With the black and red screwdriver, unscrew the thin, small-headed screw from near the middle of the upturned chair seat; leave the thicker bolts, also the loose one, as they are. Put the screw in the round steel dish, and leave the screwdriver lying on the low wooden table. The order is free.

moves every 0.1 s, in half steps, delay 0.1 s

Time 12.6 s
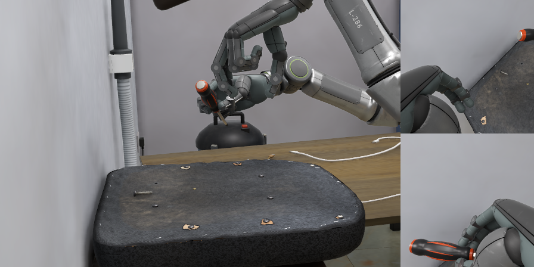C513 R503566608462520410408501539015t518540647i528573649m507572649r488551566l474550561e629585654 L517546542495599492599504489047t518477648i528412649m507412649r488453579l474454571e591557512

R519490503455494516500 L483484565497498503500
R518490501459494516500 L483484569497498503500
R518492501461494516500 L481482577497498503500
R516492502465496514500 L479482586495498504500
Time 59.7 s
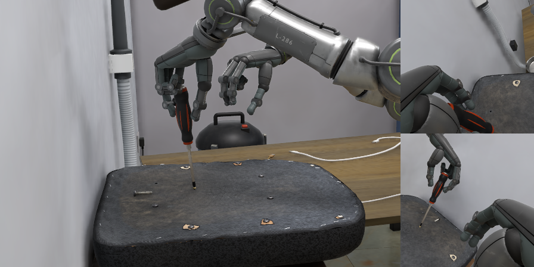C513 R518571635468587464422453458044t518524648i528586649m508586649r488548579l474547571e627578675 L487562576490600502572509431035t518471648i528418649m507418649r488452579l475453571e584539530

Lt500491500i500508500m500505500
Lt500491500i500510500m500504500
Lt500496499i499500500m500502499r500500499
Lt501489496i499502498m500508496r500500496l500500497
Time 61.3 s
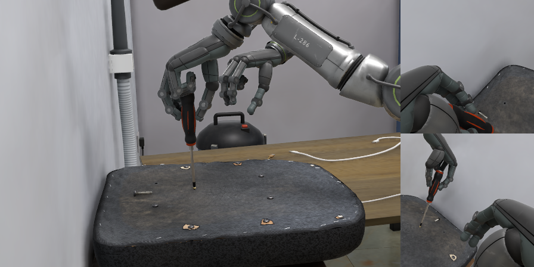C513 R518571635467587464422453458044t518524648i528586649m508586649r488548579l474547571e627578675 L489562573491600501598509485021t514464647i528427648m508424649r488451568l474451561e589550536

L533508502504382500500
L533508506503382501500
L530508510501400502500
L521506509499424503500
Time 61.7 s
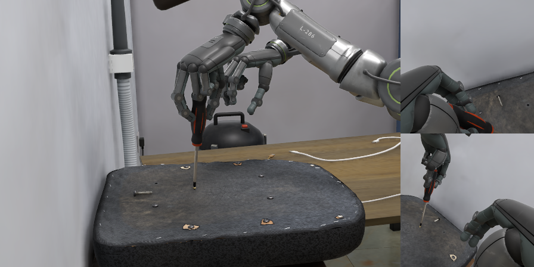C513 R518571635467587464422453458044t518524648i528586649m508586649r488548579l474547571e627578675 L494563573491600499585508552021t515464647i528427648m507424649r488449567l474450561e591548550

L515506509498446501500t508476492r500500499
L512506508500454500500
L512506508499458498500
L510508509500458500500
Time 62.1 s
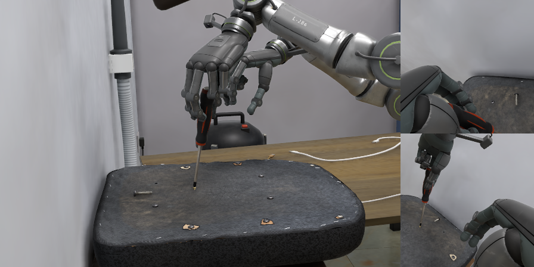C513 R518571635467587464422453458044t518524648i528586649m508586649r488548579l474547571e627578675 L497563574491599496559509580021t516464647i528427648m507424649r488449567l474450560e590538559

L509506505500466500500
L509506501500478500500
hold
hold
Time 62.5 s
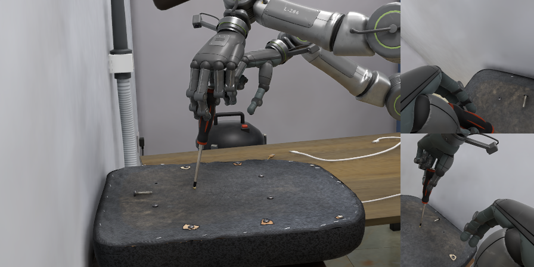C513 R518571635467587464422453458044t518524648i528586649m508586649r488548579l474547571e627578675 L497563576491599494541509591021t516464647i528426648m507424649r488449567l474450560e590526565

hold
L502506495499514498500t506482494i498506498m499511495
L501506491499528498500t502494499i499502500m500504499
L498506486499538498500t500501500i501500500m501500500
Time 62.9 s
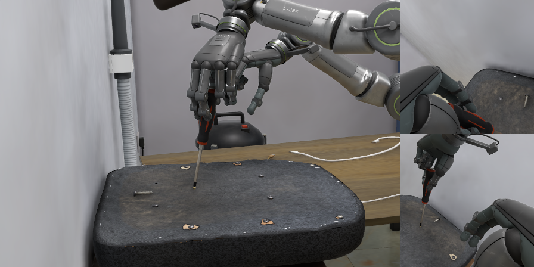C513 R518571635467587464422453458044t518524648i528586649m508586649r488548579l474547571e627578675 L497563576492599494542509590021t517464647i528426648m507424649r488449567l474450560e590526564

L496506484499540498500i501500500m501499500
L497506486499540498500i500499500m500499500
L495502487499542498500t500500499m500499500
L491498489499558498500t500503500i499497500m500496500
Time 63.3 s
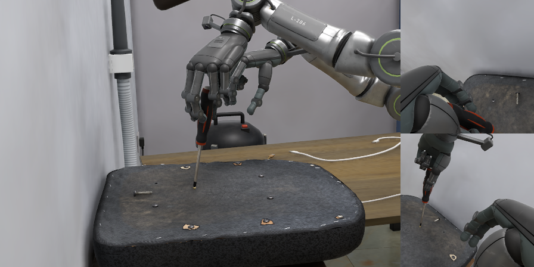C513 R518571635468587464422453458044t518524648i528586649m508586649r488548579l474547571e627578675 L496563574491600495562509578024t516466647i529425649m508423649r488449567l474450560e591539559

L482494488497582497500t500504500i500496500m500495500
L477492490495604498500m500497500
L474490493495614498500r500501502l500501502
L476490499496616500500t501501500i500499500r500504504l501504504
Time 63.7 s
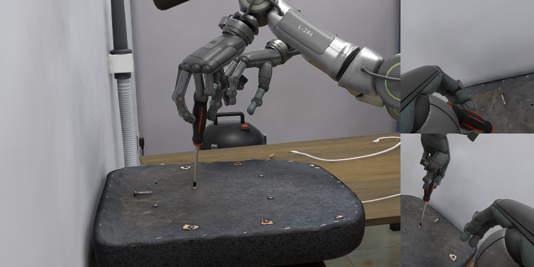C513 R518571635467587464422453458044t518524648i528586649m508586649r488548579l474547571e627578675 L493563573492600497589508544032t516469647i528421649m508418649r488449567l474450560e591549549

L478490505496614501500i500499500r500502507l500501505
L481490507497608503500r500501504l500501503
L487492510497600503500t501501501r500500503l500500502
L489492511499594503500r500500502l500500502
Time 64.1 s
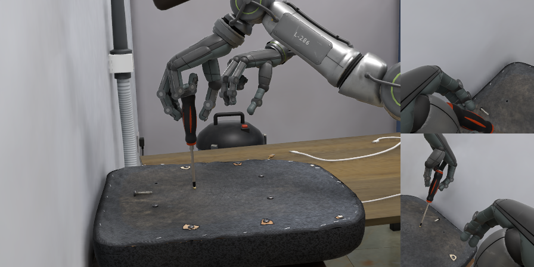C513 R518571635467587464422453458044t518524648i528586649m508586649r488548579l474547571e627578675 L489562573492600499597508477033t517470647i528419649m508419649r488452573l474452565e588549536

L494494511499582503500r500500502l501500502
L496494506501556502500i500499500r500500502l501500502
Lr500500502l501500502
L503496501503508501500r500500502l500500502
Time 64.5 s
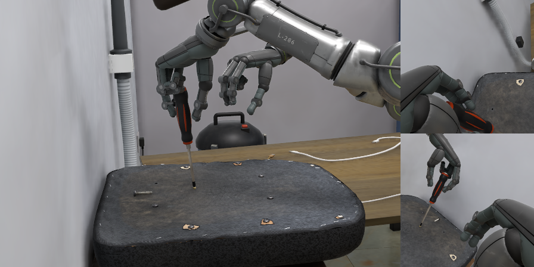C513 R518571635467587464422453458044t518524648i528586649m508586649r488548579l474547571e627578675 L487562575491600501574508433034t518471648i528419649m508419649r488452575l474453567e584539531

Lr500500503l500500502
hold
Lt500497500m500502500l501501502
Lt500494500i500504501m500505500
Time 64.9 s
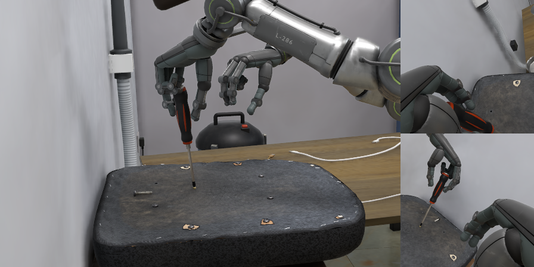C513 R518571635468587464422453458044t518524648i528586649m508586649r488548579l474547571e627578675 L487561575490599502572509431034t518471648i528418649m508419649r488452578l474453570e584539530

Lt500491500i500507501m500509500
Lt500495500i500510500m500505500
Lt500500499i500506500m499500500
Lt500498499i500502499m500502499
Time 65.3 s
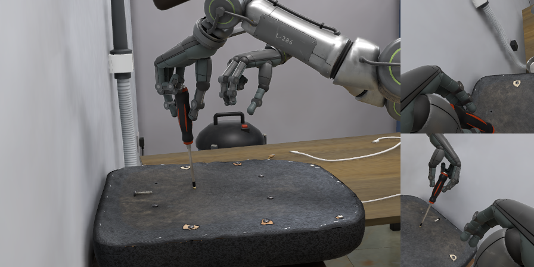C513 R518571635468587464422453458044t518524648i528586649m508586649r488548579l474547571e627578675 L487561576490599502572509431023t518465649i529425650m508424650r488452578l475454571e584539530

Lt501487496i499504498m500507497r500500498l500499498
Lt502477494i498508497m500511496r500500496l500500497
Lt502475492i498510497m499512495l501500497
L504500499t501481495i498508498m499510497r500500496l501499497
L504502499500492500500m499511496r500500497l501499497
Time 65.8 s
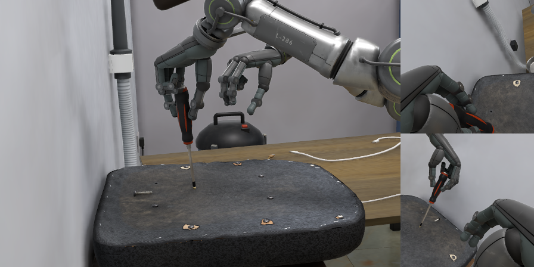C513 R518571635468587464422453458044t518524648i528586649m508586649r488548579l474547571e627578675 L487562575490599502572509431019t518463648i528427649m508424649r489452575l475454568e584539530

L507506495502466499500r500500497l500499497
L510508492504438499500t501481494i499509497r500500497l500500497
L513510488504418499500t502477493i499510497m500513495r500499497
L516510487503406497500t504474491i499511496m500514494r499499497l500499497
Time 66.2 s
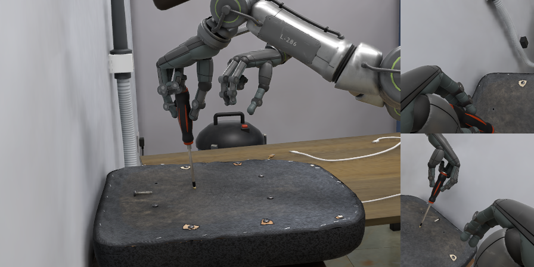C513 R518571635467587464422453458044t518524648i528586649m508586649r488548579l474547571e627578675 L488562575490600502582509443019t517463648i528428649m507424649r489452572l475452565e585543531

L519510488504398499500r499499497
L522510491506390498500i498509497l500499498
L527510493506384500500r500499498l500499498
L532510498504382500500
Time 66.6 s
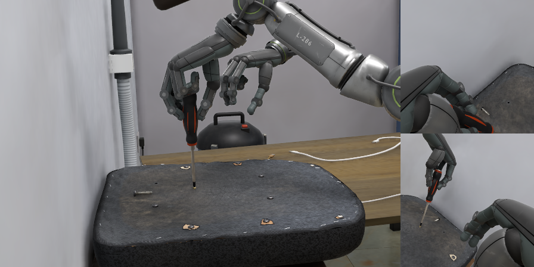C513 R518571635467587464422453458044t518524648i528586649m508586649r488548579l474547571e627578675 L490562573491600500600509498018t515463648i529430648m508424649r488451569l474451562e589551539

L532510504503382501500t507473491r500498498l500499499
L530508510501396502500
L523508510498420501500
L516508509498442501500
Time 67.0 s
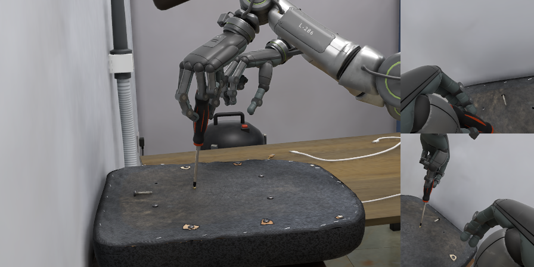C513 R518571635467587464422453458044t518524648i528586649m508586649r488548579l474547571e627578675 L495562573491600499578508562018t516463648i528429648m508424649r488449567l474450560e591546553

L511508506499452498500
L512508508499456498500
L510508509499458498500
L511508506499464498500t508474491
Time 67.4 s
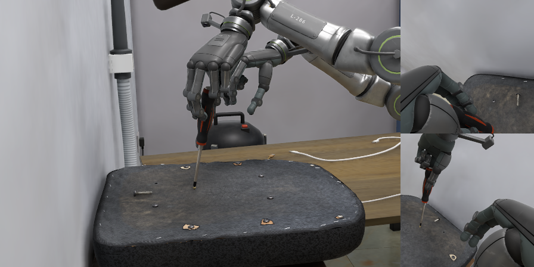C513 R518571635467587464422453458044t518524648i528586649m508586649r488548579l474547571e627578675 L497562575491600496554508583018t516463648i528429648m508424649r488449567l474450560e590535560

L509508501499476498500
hold
hold
hold
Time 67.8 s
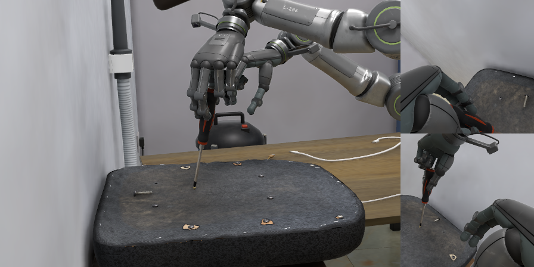C513 R518571635467587464422453458044t518524648i528586649m508586649r488548579l474547571e627578675 L497562576492599494540509591018t517463648i528429648m508424649r488449567l474450560e590525565

L504508494499512498500t506477492i498508497m499512495
L501508491499526498500t503490497i499503499m500505498
L499508487499538498500t500501500i501500500m501500500
L498508484499540498500i500499500m500499500
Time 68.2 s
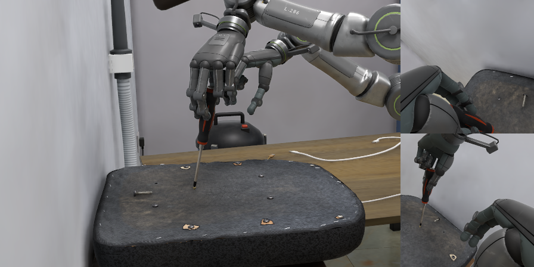C513 R518571635467587464422453458044t518524648i528586649m508586649r488548579l474547571e627578675 L497562576492599494546509588019t517463648i528428648m508424649r488449567l474450560e590529563

L497508486499542498500t500501500
L495506487499542498500i499499500m499499500
L489502489497560499500t499502500i500498500m500498500
L482498488497582497500t499506500i500494500m500494500r500501502l500501502
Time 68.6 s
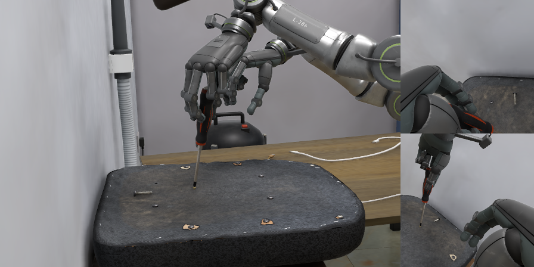C513 R518571635468587464422453458044t518524648i528586649m508586649r488548579l474547571e627578675 L496563574491600496566509574023t517465648i529426649m508422649r488449566l474450560e591542557

L477494490495604498500t500506500i500492500m500494500r500502505l500502504
L475490491495616498500m500496500l501504505
L476488499494618500500t501501500i500497500m500501500r500502507l501502506
L478490505494614500500t501499500
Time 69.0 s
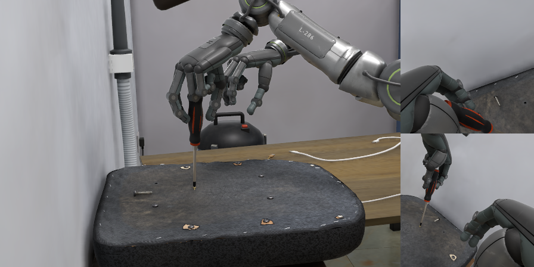C513 R518571635468587464422453458044t518524648i528586649m508586649r488548579l474547571e627578675 L492563573492600498596508528036t517471648i529418649m508416649r488451571l474452564e590550546

L481490507496608501500i500501500r500501505l501500504
L487492510497600503500
L491492510500594504500r500500503l500500502
L493494509500584504500l500500502
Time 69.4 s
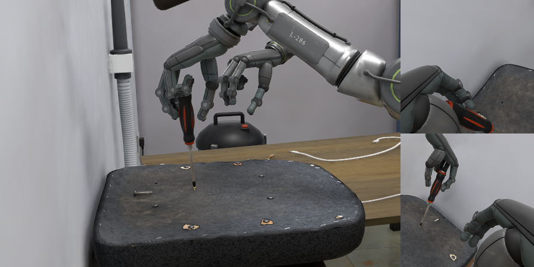C513 R518571635467587464422453458044t518524648i528586649m508586649r488548579l474547571e627578675 L488562574492600499593507463034t518470648i529418649m508418649r488452577l475454569e587546534

L496494506501556502500
hold
L503496501503508501500
hold
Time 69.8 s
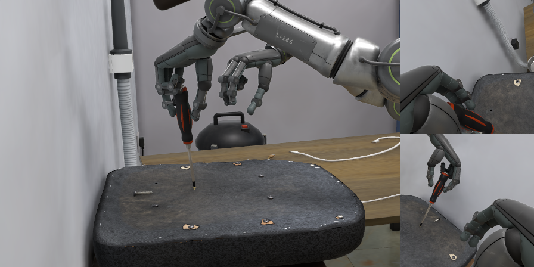C513 R518571635467587464422453458044t518524648i528586649m508586649r488548579l474547571e627578675 L487561576491600502572508431034t518470648i529418649m508418649r488452579l474454571e584539530

hold
Lt500498500i500501500m500502500
Lt500495500i500505500m500506500
Lt500491500i500508500m500509500
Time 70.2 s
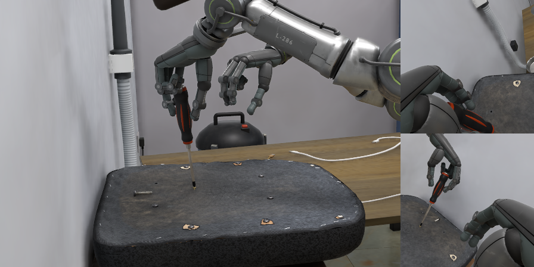C513 R518571635468587464422453458044t518524648i528586649m508586649r488548579l474547571e627578675 L487561576490599503572509431033t518469648i529419649m508419649r488452579l474454571e584539530

Lt500496500i500510500m500505500
Lt500501500i500504500m500501500
L504498499t500498499i499500500m500502499
Lt501486497i499503499m499507498r500500498l500500498
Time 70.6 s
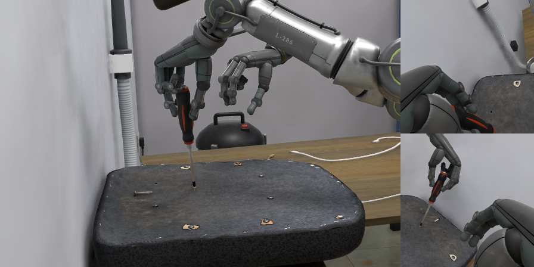C513 R518571635467587464422453458044t518524648i528586649m508586649r488548579l474547571e627578675 L487561576490599503572509431024t518467648i529426649m508424650r488452579l474454571e584539530

Lt502476493i498508497m499511496r500500496l501500497
Lt503472490i498512495m499514494
L503500501t502474491i498512496r500500496l501499497
L504502499500492500500t501479493i498510497r500500497l501499497
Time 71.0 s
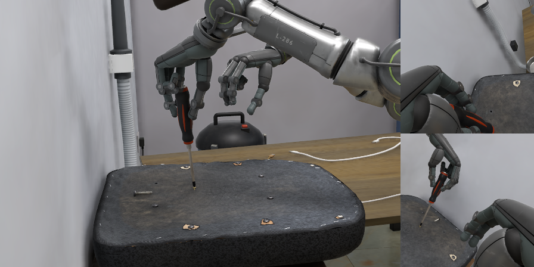C513 R518571635468587464422453458044t518524648i528586649m508586649r488548579l474547571e627578675 L487561575490599503572509431019t519462647i528427648m507424649r488452575l475454568e584539530

L507504495502466499500t500483495i499508498m500512496r500500497l501499497
L510508492501438497500r500499497l500499497
L513510490503418497500t500479493i499509497m500513495r500499497
L515510490506406498500t502476492i498510497m499515494r500499497l500499497
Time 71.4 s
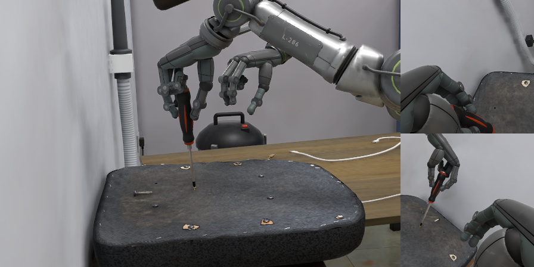C513 R518571635467587464422453458044t518524648i528586649m508586649r488548579l474547571e627578675 L488562574490600501585509448020t517463648i528428649m508424650r489452571l475452564e585543531

L519510488506398498500t503474491m499516493r500499497
L524510490506390498500i498510497r499499497l500499498
L527510493504384499500l500499498
L530510501504382500500r499499498
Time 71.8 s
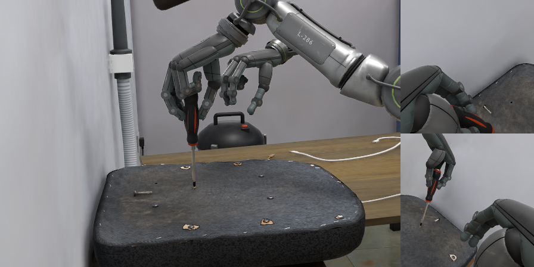C513 R518571635467587464422453458044t518524648i528586649m508586649r488548579l474547571e627578675 L491562573491600500599509507019t517463648i528428648m507424649r488451568l474451562e589551539

L533510506503382503500
L530510510503396501500
L523510510500420500500
L516510509498442501500
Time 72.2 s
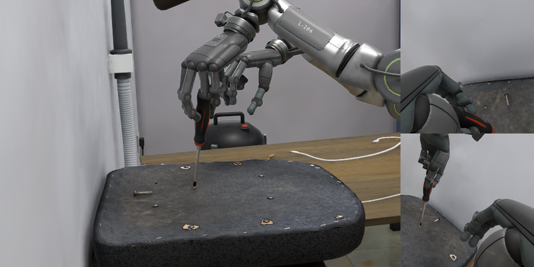C513 R518571635467587464422453458044t518524648i528586649m508586649r488548579l474547571e627578675 L495562573491600498574508567019t517463648i528428648m507424649r488450567l474451560e591546553

L511510506497452499500
L512508508499456498500
L510508509499458498500
L511510506500464500500
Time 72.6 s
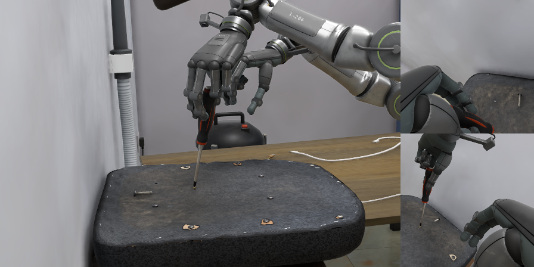C513 R518571635467587464422453458044t518524648i528586649m508586649r488548579l474547571e627578675 L497562575491599495552509585019t517463648i528428648m507424649r488450567l474451560e590535561

L509510501500476500500
hold
hold
hold
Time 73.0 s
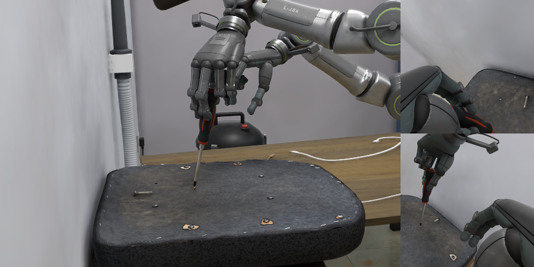C513 R518571635467587464422453458044t518524648i528586649m508586649r488548579l474547571e627578675 L497562576491599494540509591019t517463648i528428648m507424649r488450567l474451560e590525565

hold
L502508495499512498500t502484495i499506498m500510496r500499500
L501508491499526496500t500497500i500501500m500502500r500499500
L499508487499538496500t500501500i500499500m500499500r500501500
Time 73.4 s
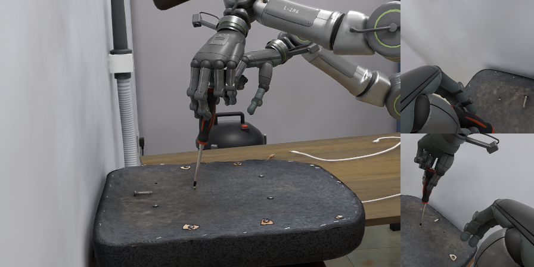C513 R518571635467587464422453458044t518524648i528586649m508586649r488548579l474547571e627578675 L497562576491599494543509590019t517463648i529428648m507424649r488450567l474451560e590526564

L498508486499540498500r500501500
L497508486499542498500t500500499i500499500m500499500
L495504487499542498500t500501500i500499500
L490500487499560498500t500504500i500496500m500496500r500499500
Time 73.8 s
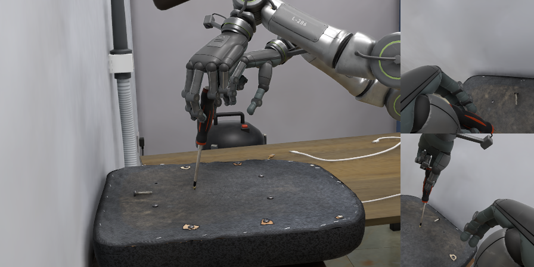C513 R518571635468587464422453458044t518524648i528586649m508586649r488548579l474547571e627578675 L496563574491600496564509577023t517465648i529426649m507423650r488451567l474451560e591539559

L482498488497584497500t500506500i499493500m500495500r500501505l501502503
L477494490495604498500i499492500m500496499r500501504l501502506
L474490493493614499500t501502500i499496500r500502509l500502505
L476488499494616500500i500499500r500501506
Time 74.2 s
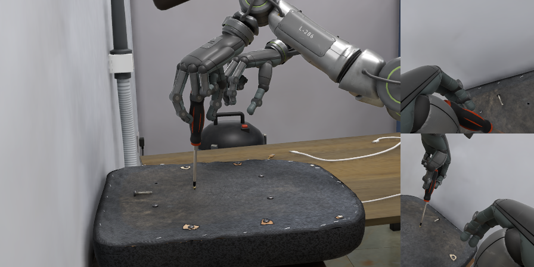C513 R518571635468587464422453458044t518524648i528586649m508586649r488548579l474547571e627578675 L493563573492600498593508536035t517471648i528418649m507418649r488451571l475453564e591549549

L478488505496614500500r500500505l500500504
L481490507496608501500r500500503
L487490510499602503500
L489492511500596504500m500501500l500500502
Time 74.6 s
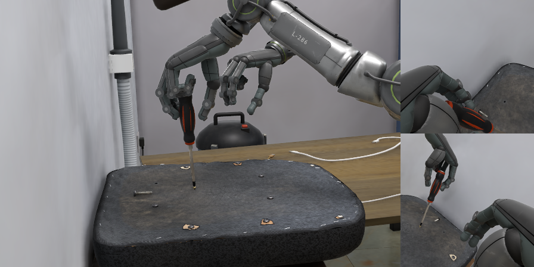C513 R518571635467587464422453458044t518524648i528586649m508586649r488548579l474547571e627578675 L489562574492600499595507470035t518470648i528418649m507418649r488452577l474453569e588548536

L493494509500584504500r500500501
L496494506501554504500
Ll501501501
L503496501
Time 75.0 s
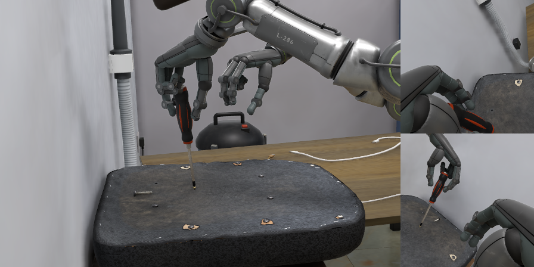C513 R518571635467587464422453458044t518524648i528586649m508586649r488548579l474547571e627578675 L487561575490599502573508432034t518470648i528418649m507419649r488452579l474453570e584540530

hold
L504498499500500500500
Lt500498500i500501500m500502500
Lt500495500i500505500m500505500
Lt500492500i500508500m500508500
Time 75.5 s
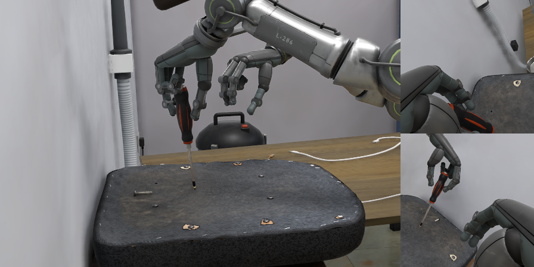C513 R518571635468587464422453458044t518524648i528586649m508586649r488548579l474547571e627578675 L487561575490599502572509431033t518469648i528419649m507419649r488452579l475454571e584539530

Lt500491500i500510500m500504500
Lt500501500i500504500m500499500
Lt500498499i499500500m500502499
Lt501488496i499504498m500508497r500499498l500499498
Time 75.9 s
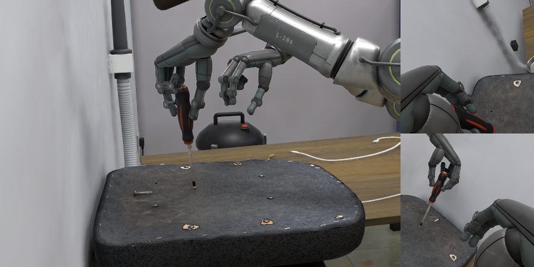C513 R518571635467587464422453458044t518524648i528586649m508586649r488548579l474547571e627578675 L487561575490599502572509431025t517467648i529426649m507422649r488452579l475454571e584539530

Lt502478494i499508497m500511496r500500496l501500497
L503498501
L503500501r500500496l501499497
L504502499500490500500i498509497m499510496r500500496l501499497
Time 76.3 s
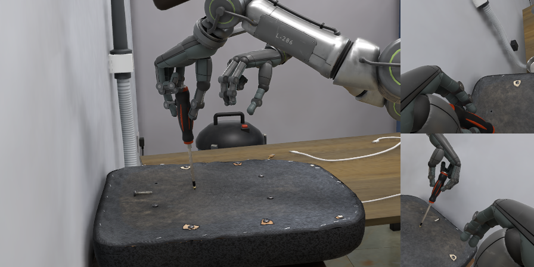C513 R518571635468587464422453458044t518524648i528586649m508586649r488548579l474547571e627578675 L487561575490599502572509431022t518464648i529426649m508423649r488452575l475454568e584539530

L507506495502464499500t502480494m499511496
L510508492503436497500t502479494r500500497l500500497
L513510490503418497500t503476492i498511496m500513495r500499497l500500497
L517508489506406498500t505475492r500499497
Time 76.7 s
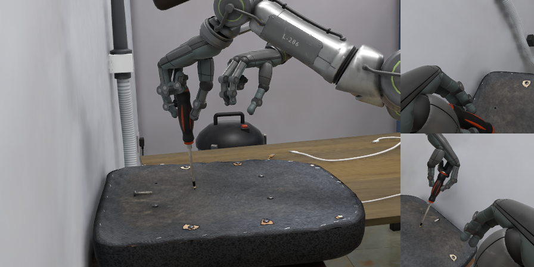C513 R518571635467587464422453458044t518524648i528586649m508586649r488548579l474547571e627578675 L488562575491600501586509450021t515464647i528427648m507424649r489452571l475453564e585543531

L519508488506398498500t507475492i498511497r500499497l500499498
L524508490506388500500m499514495l500499498
L527508493504384500500t509475492r499499498
L532508500504380500500
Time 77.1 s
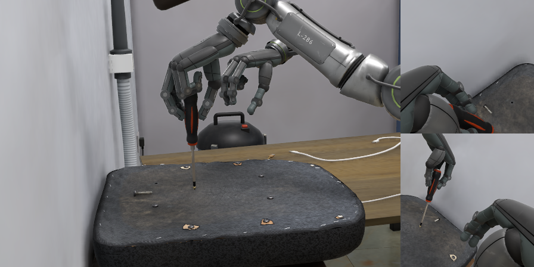C513 R518571635467587464422453458044t518524648i528586649m508586649r488548579l474547571e627578675 L491562572491600500599509509021t514464647i528427648m508424649r489451568l475452562e589551539

L533510506504382500500r499498499l500499499
L530508510503398501500
L523508510499422503500
L516508509498444501500
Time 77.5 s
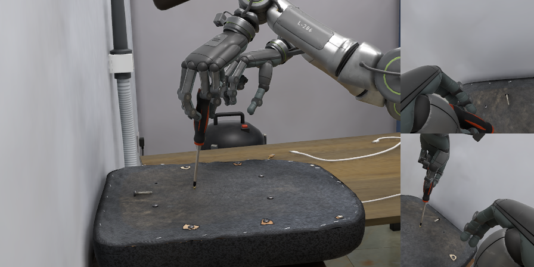C513 R518571635467587464422453458044t518524648i528586649m508586649r488548579l474547571e627578675 L496562573491600498573508568021t515464648i528427649m507424649r488450567l474451561e591546553

L512508508499454498500
L510508509499458498500
L510508509499458498500t509474491i498511496r500499499
L510508504500464500500
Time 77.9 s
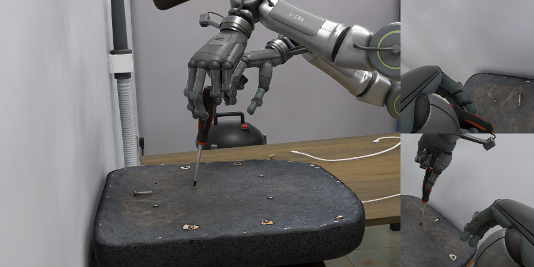C513 R518571635467587464422453458044t518524648i528586649m508586649r488548579l474547571e627578675 L497562575491599495552509585021t516464648i528427649m507424649r488450567l474451560e590535561

L509508501500476500500
hold
hold
hold
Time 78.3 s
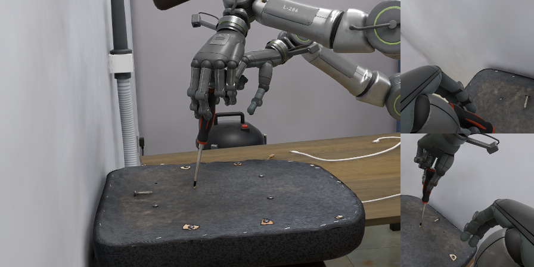C513 R518571635467587464422453458044t518524648i528586649m508586649r488548579l474547571e627578675 L498562576492599494540509591021t517463647i528426649m507424649r488449566l474451560e590525565

hold
L501508493499514498500t504486496i499507498m500507497
L500508489499528498500t500499500i500501500m500501500
L498508486499538498500t500501500i500499500m500499500
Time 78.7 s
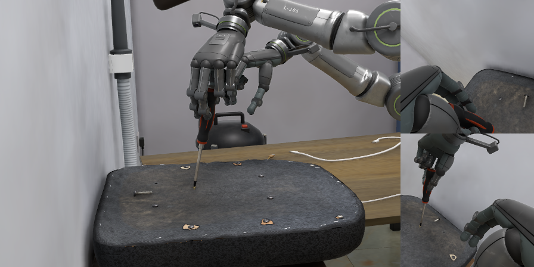C513 R518571635467587464422453458044t518524648i528586649m508586649r488548579l474547571e627578675 L497562576492599494544509589021t517464647i528426649m507424649r488449566l474451560e590526565

L497508486499540498500
L497504486499540498500t501500500i500499500m500499500
L495500487500542500500t500501500i500499500m500499500
L490496487499558498500t500504500i500496500m500495500
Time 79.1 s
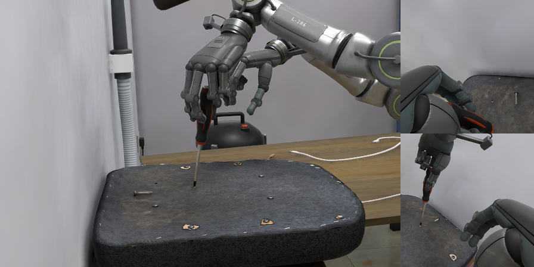C513 R518571635468587464422453458044t518524648i528586649m508586649r488548579l474547571e627578675 L496563574492600496564509576025t518466648i529424649m507423649r488449566l474451560e590539559

L482494488497582497500i500496500
L477492490495604498500m500497500
L474490493495614498500r500502503l500502502
L476490499496616500500i500499500r500501504l500501504
